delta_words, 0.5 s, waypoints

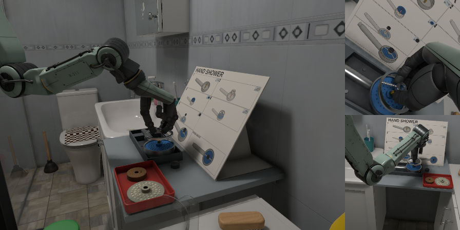R -51 244 696, -1 100 0, 93 1 38, 15, tips 19 39 149, 31 71 150, 8 74 150, -14 52 68. Base. Camera 342, -1 28 96, 100 2 0

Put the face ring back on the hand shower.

R down 13 tipaway 0 close 14t501505498i499498499m500497499r500500500 B500500500
